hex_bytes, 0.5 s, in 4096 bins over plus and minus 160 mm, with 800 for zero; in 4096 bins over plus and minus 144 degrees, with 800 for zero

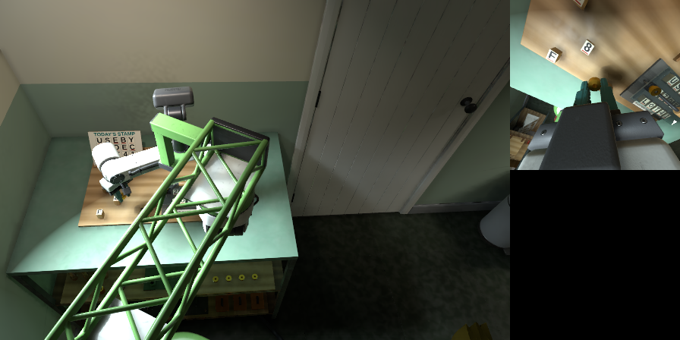R -425 1145 741, -1 100 1, 63 0 78, 22. Base. Camera 1266, 4 79 61, 100 -6 0

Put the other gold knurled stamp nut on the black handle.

407CF46DF8067FF5B6FF5800800800
